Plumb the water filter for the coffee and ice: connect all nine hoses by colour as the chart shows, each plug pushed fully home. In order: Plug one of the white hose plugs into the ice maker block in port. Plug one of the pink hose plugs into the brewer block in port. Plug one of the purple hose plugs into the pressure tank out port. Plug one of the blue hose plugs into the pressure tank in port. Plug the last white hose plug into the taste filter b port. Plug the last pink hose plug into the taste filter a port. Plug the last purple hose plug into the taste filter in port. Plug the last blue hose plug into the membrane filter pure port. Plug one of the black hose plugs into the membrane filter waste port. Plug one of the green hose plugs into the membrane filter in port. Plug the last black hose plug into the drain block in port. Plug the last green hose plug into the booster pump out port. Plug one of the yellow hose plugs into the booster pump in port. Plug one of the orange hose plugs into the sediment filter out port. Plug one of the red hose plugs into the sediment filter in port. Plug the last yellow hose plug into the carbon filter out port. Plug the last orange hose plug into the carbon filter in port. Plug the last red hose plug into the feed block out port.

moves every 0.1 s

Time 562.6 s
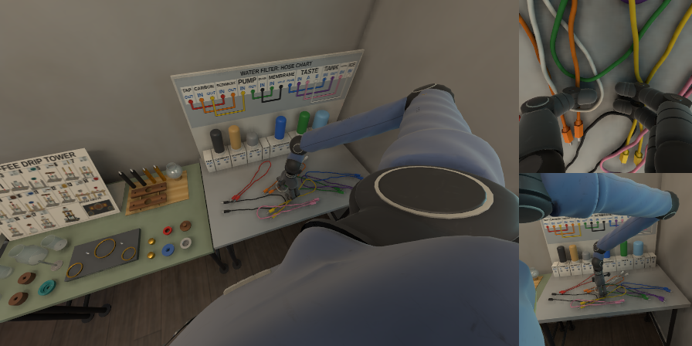C552 R535725389497600504557505418025t500475659i515523660m485523660e627576374 E466552

hold
hold
hold
hold
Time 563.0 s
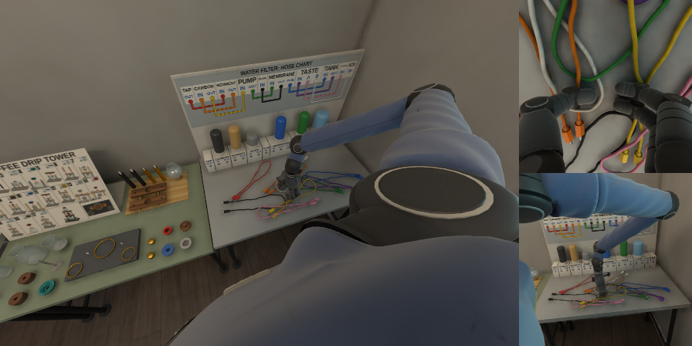C552 R535725389497600504557505418026t500475658i515523660m485523660e627576374 E466552

hold
Rt500505500i500495500m500495500
hold
Rt500505500i500495500m500495500
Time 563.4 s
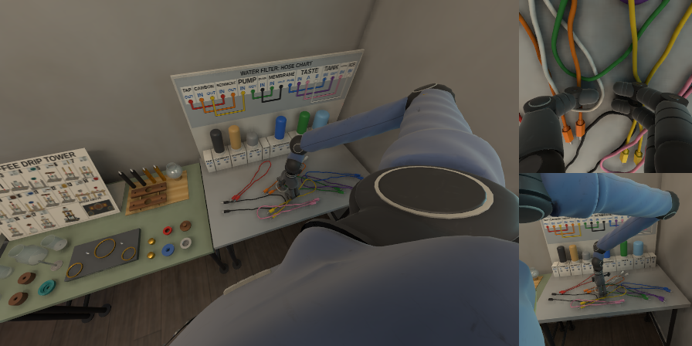C552 R535725389497600504557505418018t500479658i515520660m485519660e627576374 E466552

Rt500503500i500495500m500495500
Rt500503500i500495500m500495500
Rt500503500i500495500m500495500
Rt500504500i500495500m500495500
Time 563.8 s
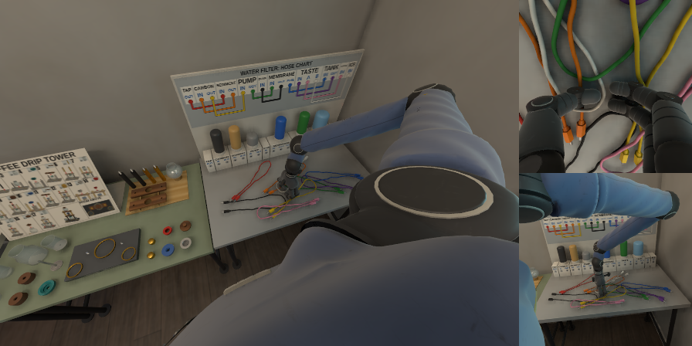C552 R536725389497600504557505418010t500481659i515514660m485514660e628576373 E466552

Rt500504500i500495500m500495500
Rt500505500i500495500m500495500
Rt500505500i500495500m500495500
R499499498t500505500i500495500m500495500
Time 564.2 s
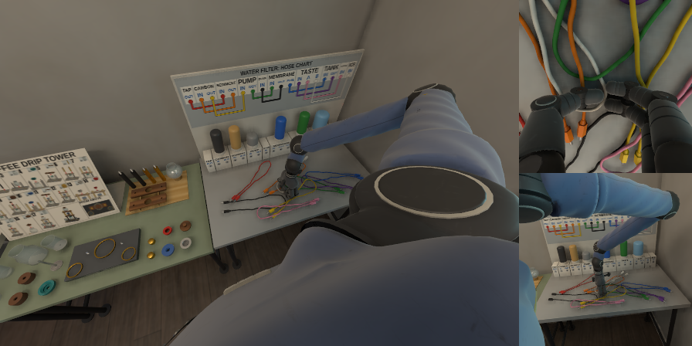C552 R536725389497600504557505418000t500486659i515508660m485508660e628575373 E466552

Rt500505500i500495500m500495500
Rt500505500i500495500m500495500
R500499499t500501498i500499499m500499499
Rt500508495i500494496m500494496
Rt500513491i500489493m500489493
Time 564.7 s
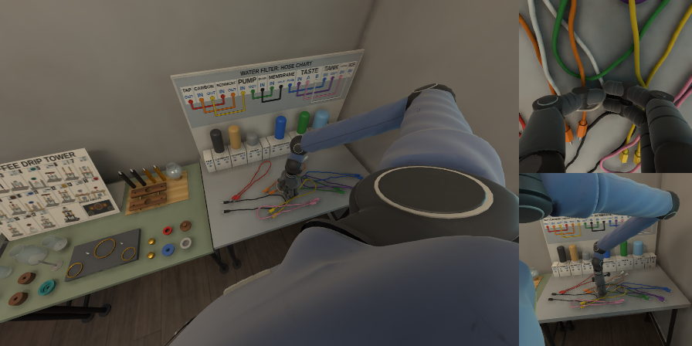C552 R535725389497600504557505418000t500488660i515506661m485506661e628576374 E466552

Rt500517489i500487492m500487492
hold
hold
hold
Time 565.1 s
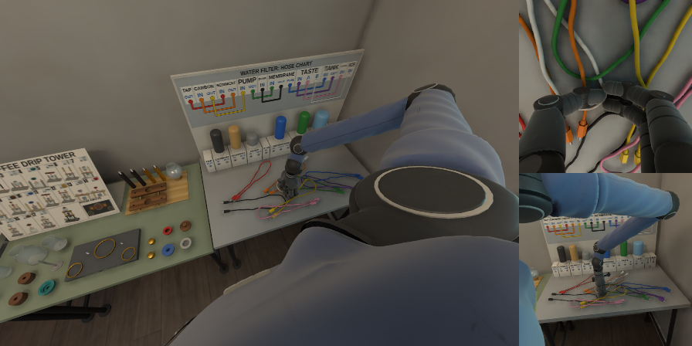C552 R535725389497600504557505418000t500489660i515506660m485506661e628576373 E466552

R491488494498497498500
R482477489496494497500
R474471486497493498500
R468469483499492499500
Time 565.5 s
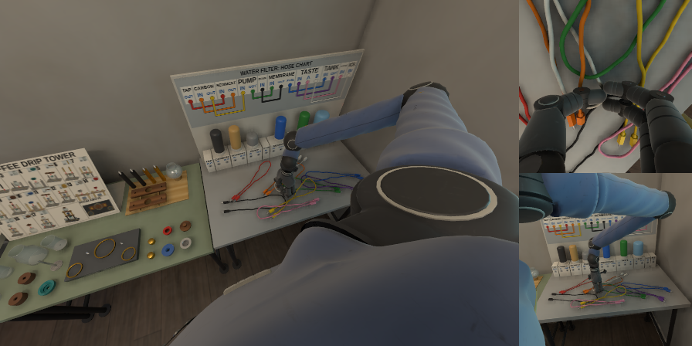C552 R529717385499600501562501422000t500489660i515506660m485506661e624575376 E466552

R466469480500491499500
R465471481500491499500
R465471482499490499500e474498517
R466469484499490499500e473496517
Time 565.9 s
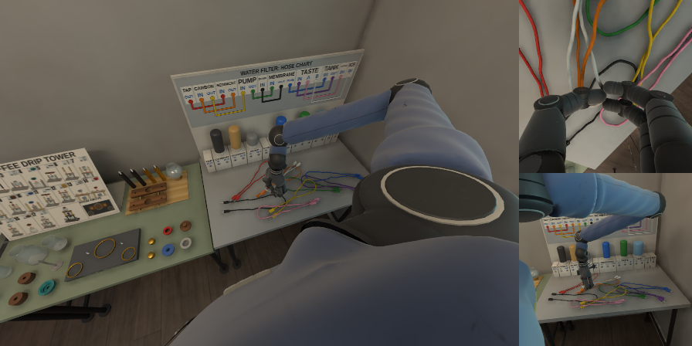C552 R514704378499600500573501432000t500489660i515506660m485506661e614575383 E466552

R469466488500491499500e476494515
R471462492500491500500e481492512
R477459497501491502500e491486507
R481456501503491504500
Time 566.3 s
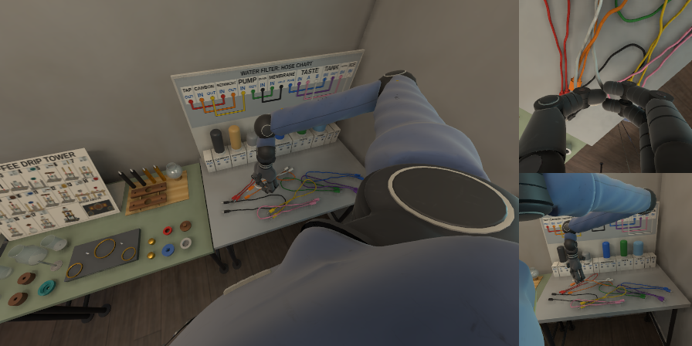C552 R502688374498600501582503443000t500489660i515506660m485506661e606571388 E466552

R484455503506490507500
R485455505507490509500
R492456508507491509500
R500456512508491509500
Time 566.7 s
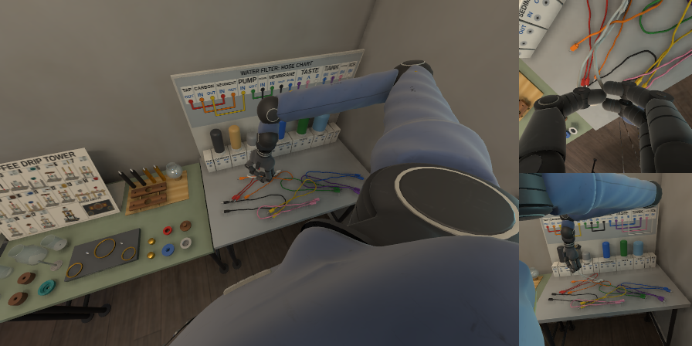C552 R496668378485598510588518456000t500489660i515506660m485506661e613563386 E466552

R510459515508491509500
R516460518508491509500
R519462518509491508500
R520463518509491508500
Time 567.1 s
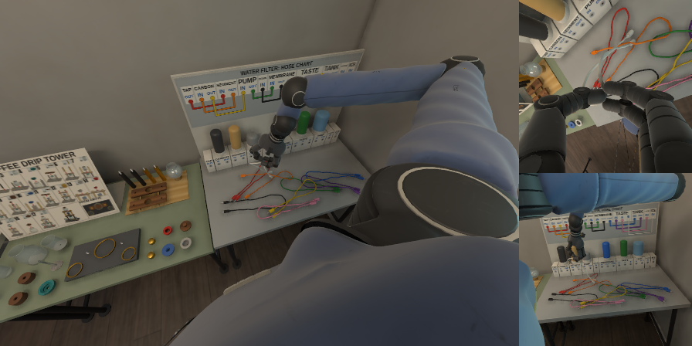C552 R501651386471594519590534472000t500489660i515506660m485506661e633557372 E466552

R520462520509492508500
R519462520508492507500
R519462519507492503500m500487492
R518463519505492500500
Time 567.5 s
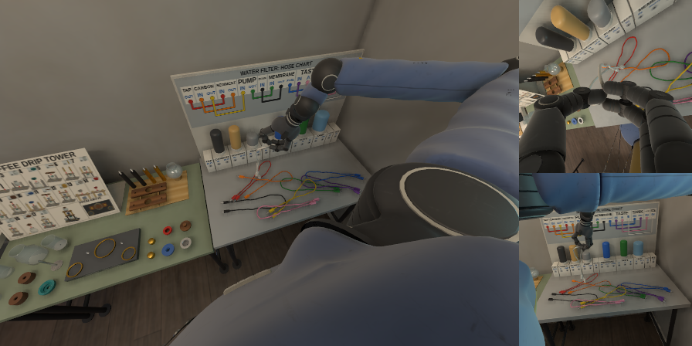C552 R510634396460588526589544489000t500490660i515505660m485506661e650551355 E466552

R514470515503494499500
R511478511502496499500
R505488505
R501495500
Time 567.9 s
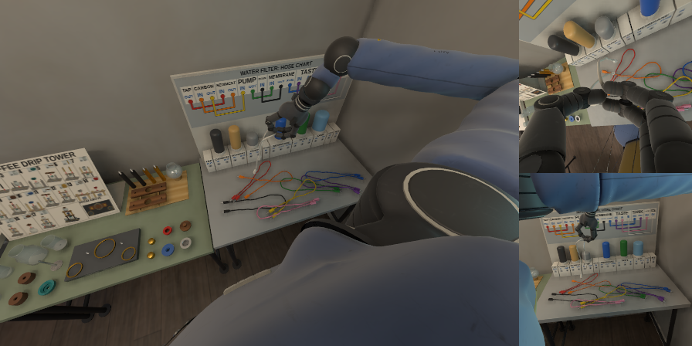C552 R515625402459588526590543496000t500490660i515505660m485506661e654549350 E466552

hold
hold
hold
hold
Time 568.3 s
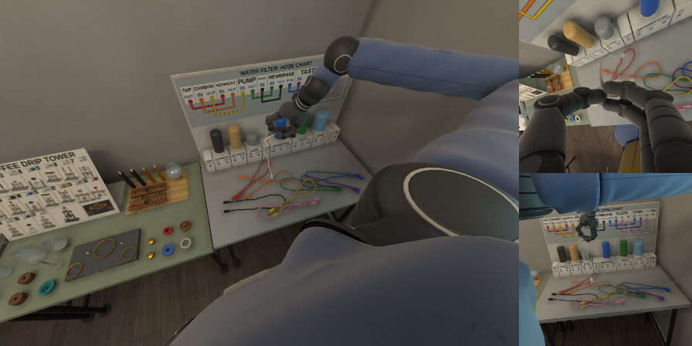C552 R515624402460588526590543496000t500490660i515505660m485506661e654549350 E466552

hold
hold
hold
hold
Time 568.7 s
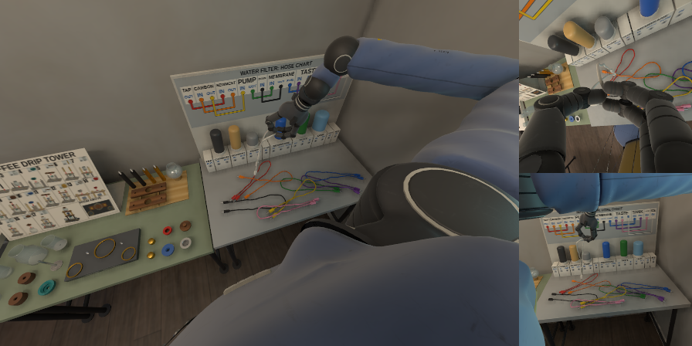C552 R515625402460588526590543496000t500490660i515505660m485506661e654549350 E466552

hold
hold
hold
hold
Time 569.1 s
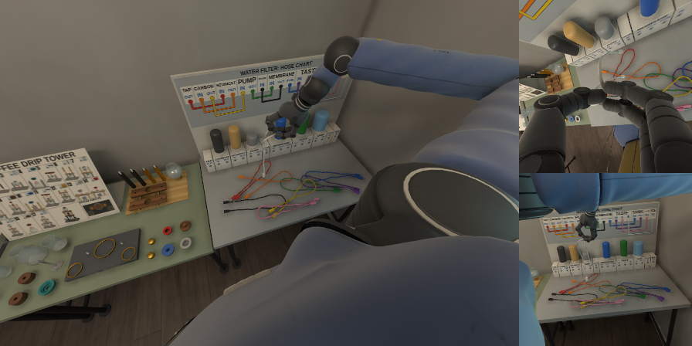C552 R515625402460588526590543496000t500490660i515505660m485506661e654549350 E466552

hold
hold
hold
hold
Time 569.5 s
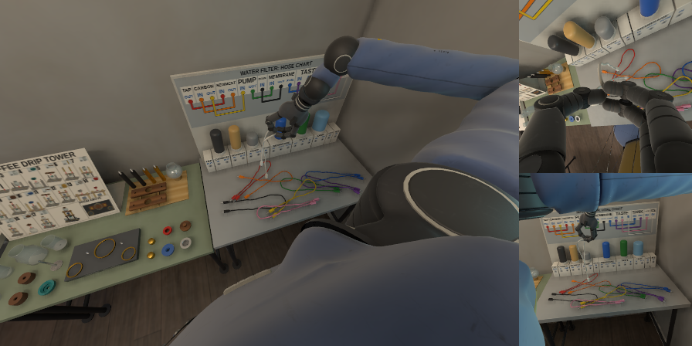C552 R515625402460588526590543496000t500490660i515505660m485506661e654549350 E466552

hold
hold
hold
hold
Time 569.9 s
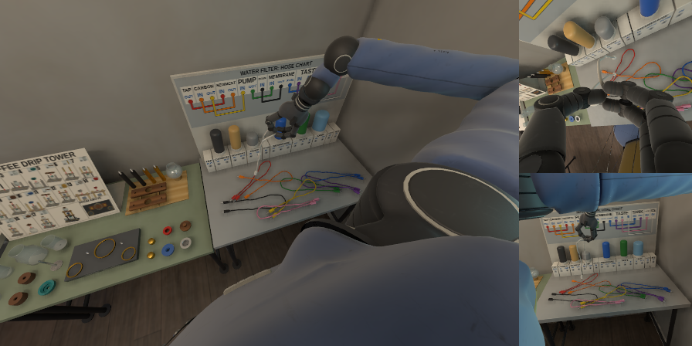C552 R515625402460588526590543496000t500490660i515505660m485506661e654549350 E466552

hold
hold
hold
hold
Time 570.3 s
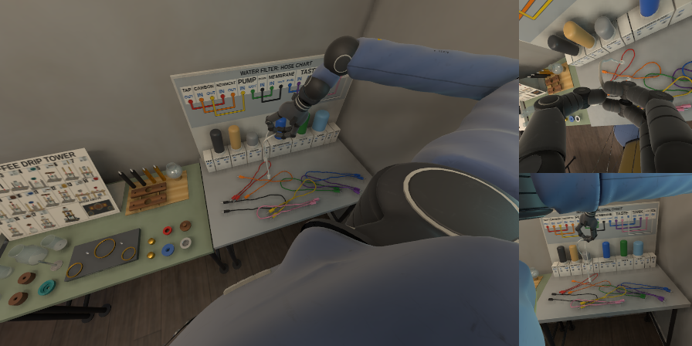C552 R515625402460588526590543496000t500490660i515505660m485506661e654549350 E466552

hold
hold
hold
hold
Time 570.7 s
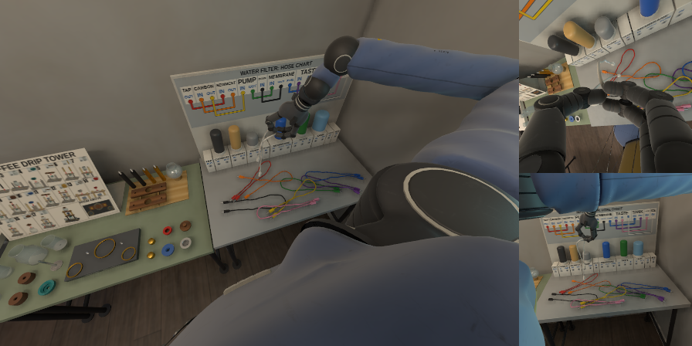C552 R515625402460588526590543496000t500490660i515505660m485506661e654549350 E466552

hold
hold
hold
hold
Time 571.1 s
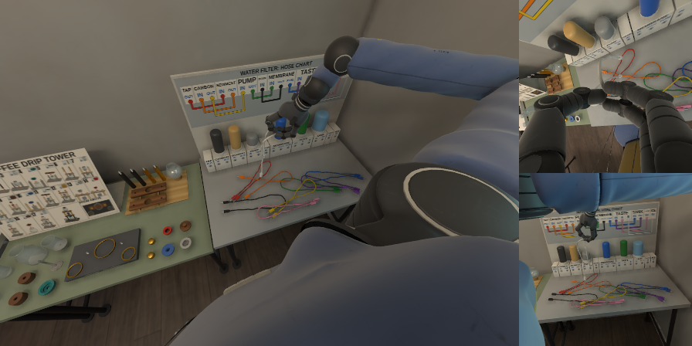C552 R515625402460588526590543496000t500490660i515505660m485506661e654549350 E466552

hold
hold
hold
hold
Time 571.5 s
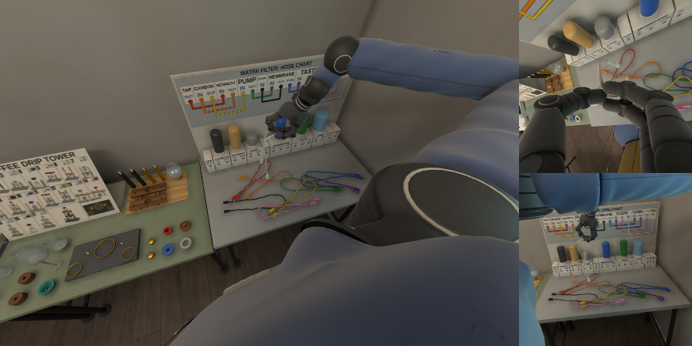C552 R515625402460588526590543496000t500490660i515505660m485506661e654549350 E466552

hold
hold
hold
hold
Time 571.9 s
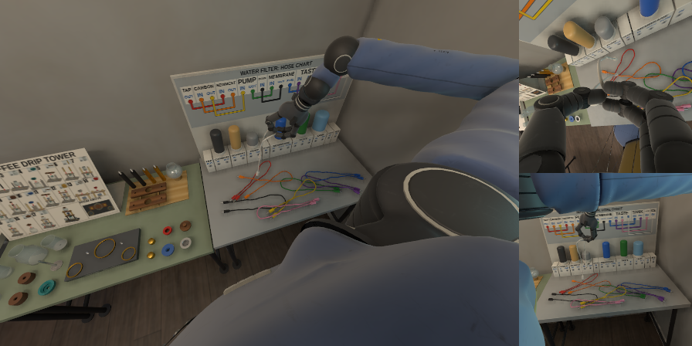C552 R515625402460588526590543496000t500490660i515505660m485506661e654549350 E466552

hold
hold
hold
hold
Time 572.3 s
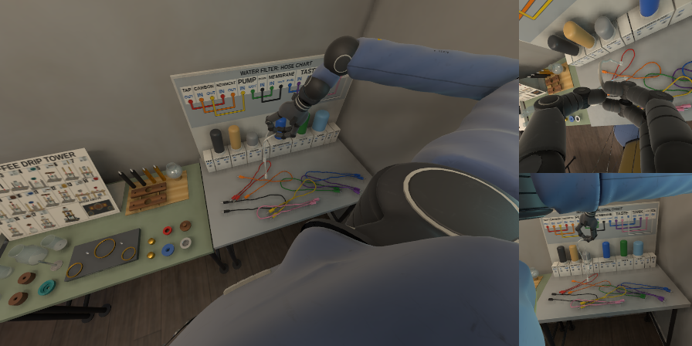C552 R515625402460588526590543496000t500490660i515505660m485506661e654549350 E466552

hold
hold
hold
hold
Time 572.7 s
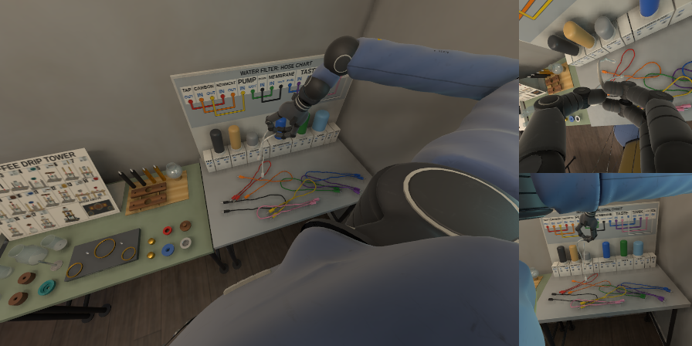C552 R515625402460588526590543496000t500490660i515505660m485506661e654549350 E466552

hold
hold
hold
hold
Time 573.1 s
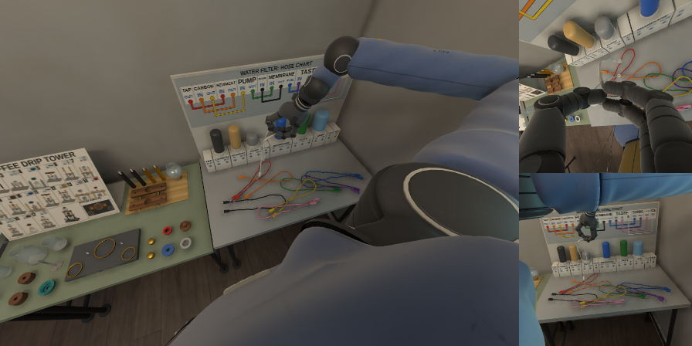C552 R515625402460588526590543496000t500490660i515505660m485506661e654549350 E466552

hold
hold
hold
hold
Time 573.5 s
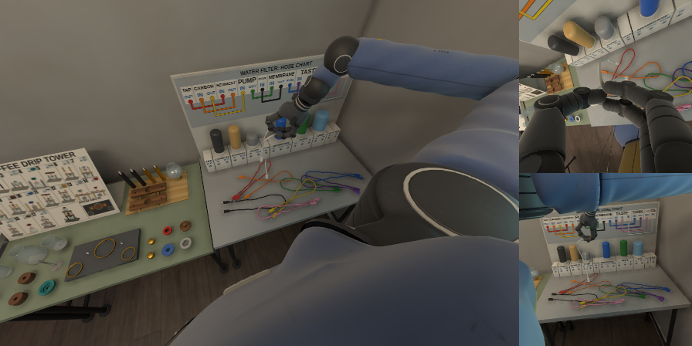C552 R515625402460588526590543496000t500490660i515505660m485506661e654549350 E466552

hold
hold
hold
hold
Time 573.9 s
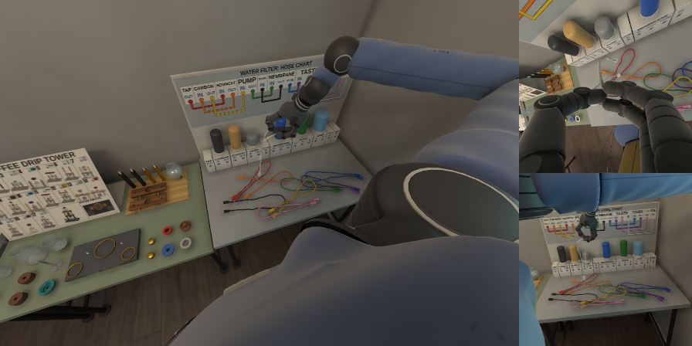C552 R515625402460588526590543496000t500490660i515505660m485506661e654549350 E466552

hold
hold
hold
hold
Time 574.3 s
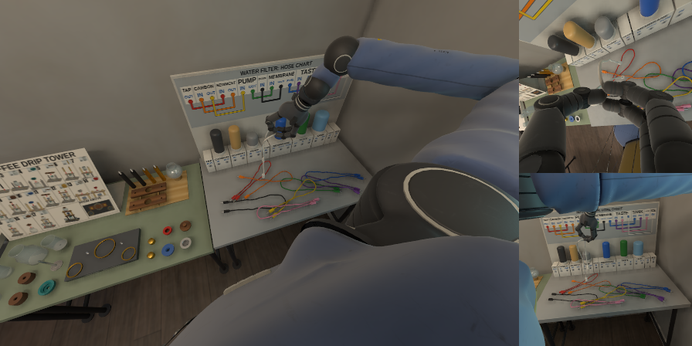C552 R515625402460588526590543496000t500490660i515505660m485506661e654549350 E466552

hold
hold
hold
hold
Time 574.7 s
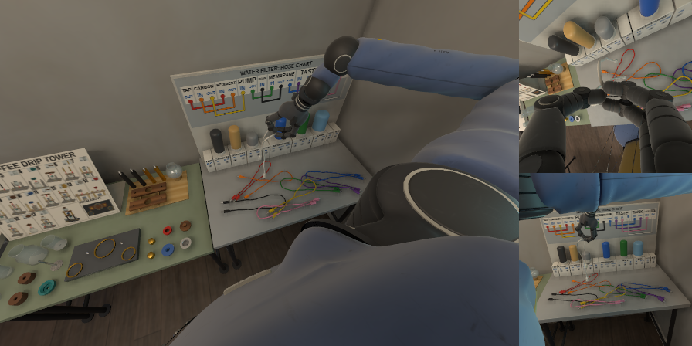C552 R515625402460588526590543496000t500490660i515505660m485506661e654549350 E466552

hold
hold
hold
hold
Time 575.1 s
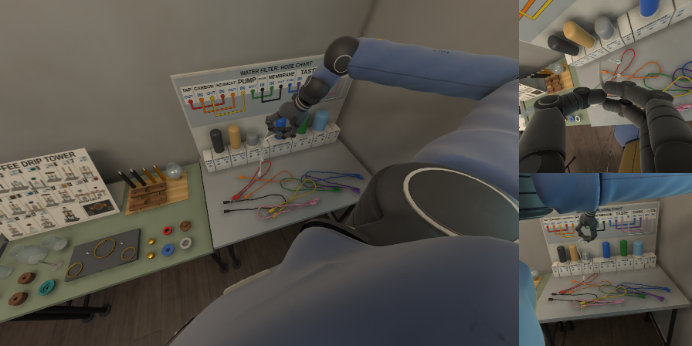C552 R515625402460588526590543496000t500490660i515505660m485506661e654549350 E466552

hold
hold
hold
hold
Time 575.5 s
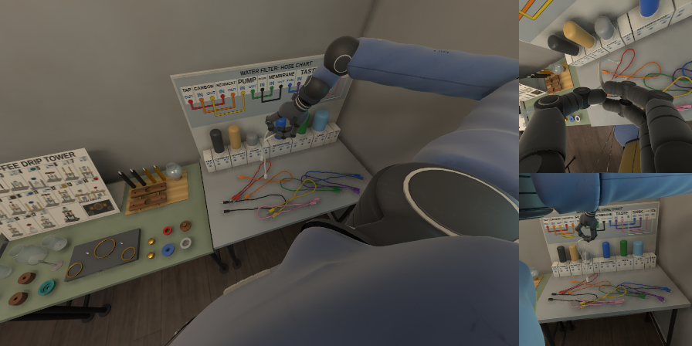C552 R515625402460588526590543496000t500490660i515505660m485506661e654549350 E466552

hold
hold
hold
hold
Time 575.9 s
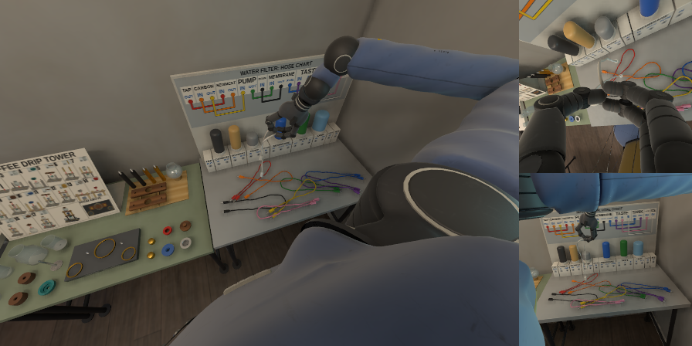C552 R515625402460588526590543496000t500490660i515505660m485506661e654549350 E466552

R512500507
R525501515
R533501519500499500500
R535502521e517499476
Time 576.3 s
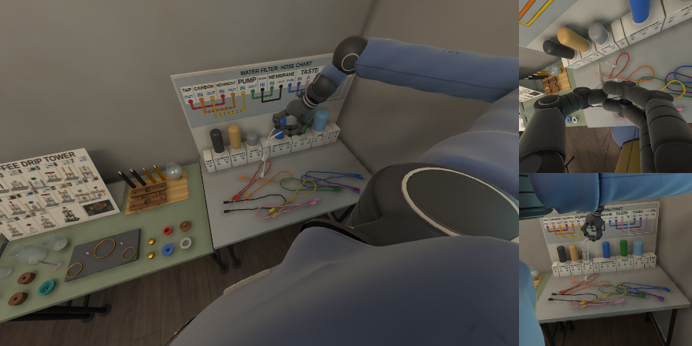C552 R524626408460588526590542497000t500490660i515505660m485506661e659548343 E466552

R536502523e515501477
R535502523501500500500
R535504522
R536506521501499499500
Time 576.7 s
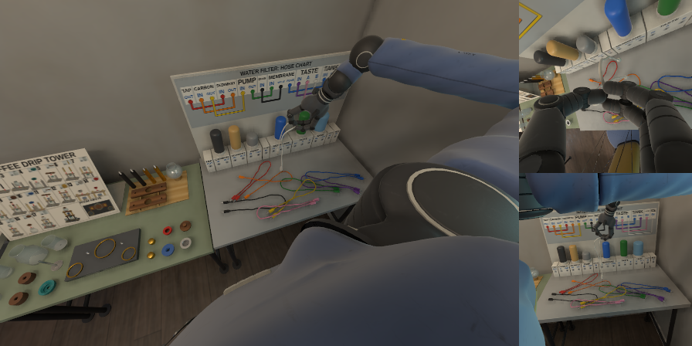C552 R540628419459588525590543497000t500490660i515505660m485506661e664548335 E466552

R535509520
R533515518
R533521515501500499500e505502489
R530524513500500498500
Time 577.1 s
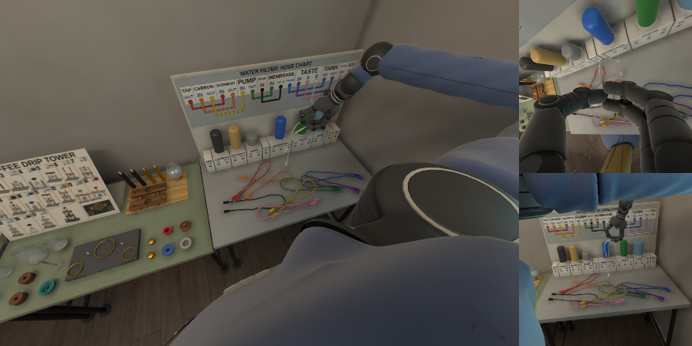C552 R555635428460588525591541499000t500490660i515505660m485506661e667548329 E466552

R529527512498500495500
R528528510497500493500
R528528509496500492500
R528528507496500492500
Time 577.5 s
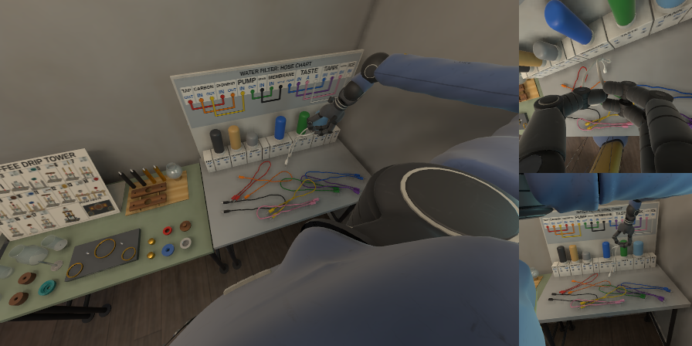C552 R569649433468592520594533497000t500490660i515505660m485506661e665548333 E466552

R529528507496500492500
R529528507496499492500
R529529507496499491500
R528529507496500491500
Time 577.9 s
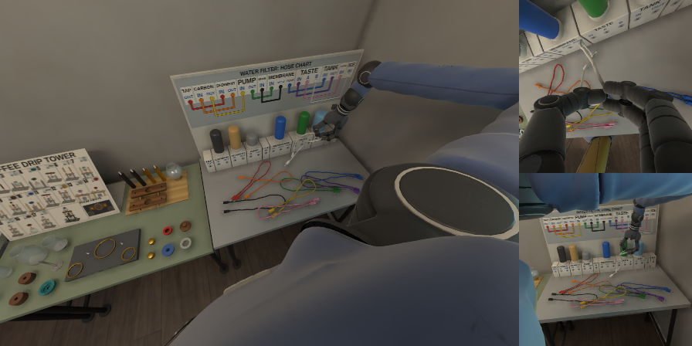C552 R581661436477596514597524497000t500490660i515505660m485506661e661549339 E466552

R528528506495500492500
R528528506495500492500
R527529505496499491500
R527529505496499491500
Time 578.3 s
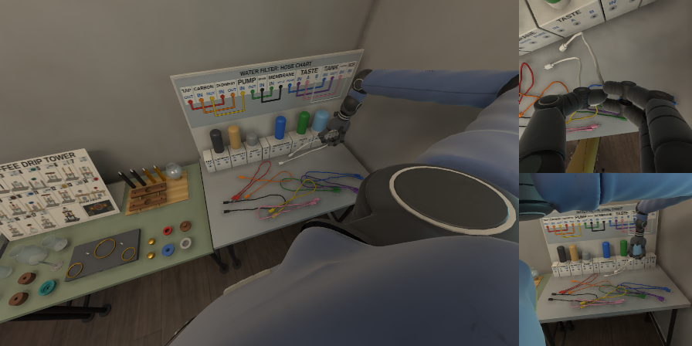C552 R594675440488599506599512496000t500490660i515505660m485506661e656552346 E466552

R528530505496500492500
R527530504496500493500
R528529504498499495500
R529530504
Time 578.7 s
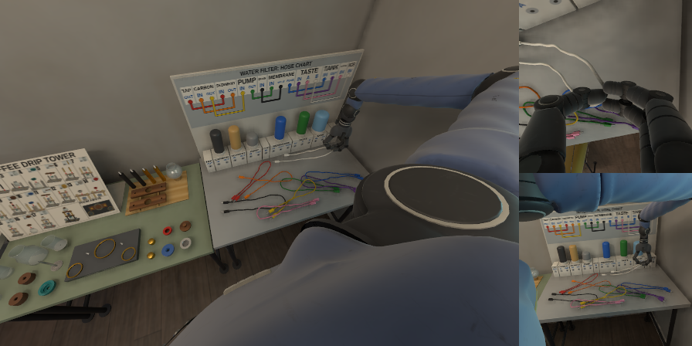C552 R606690442499600499600501497000t500490660i515505660m485506661e651555353 E466552

R529529503
R528529503
R529530503501499500500
R529530502
